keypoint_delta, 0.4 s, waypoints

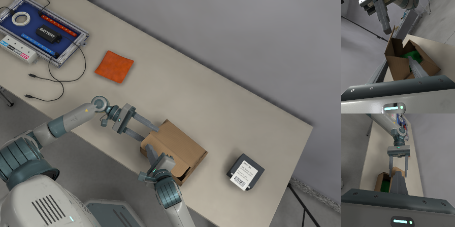R 4 1165 359, -26 57 78, 54 -58 60, 0. L 14 1245 438, 87 16 -47, -41 77 -49, 71. Base. Camera 2209, 7 91 40, 100 -8 0

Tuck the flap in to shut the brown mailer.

R505558509500501500500501500 L501499501500497501498505497 B500500500
